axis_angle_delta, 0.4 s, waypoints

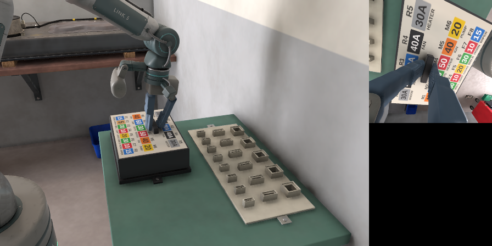R 445 204 892, -15 -2 -99, -97 -17 15, 15. Base. Camera 450 -644 1336, 10 88 -46, 99 -11 0

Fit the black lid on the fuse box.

position: 0.0 0.0 -0.8; rotation: -0.81 0.59 0.02 0.1; gripper: 0.0
base: 0.0 0.0 0.0
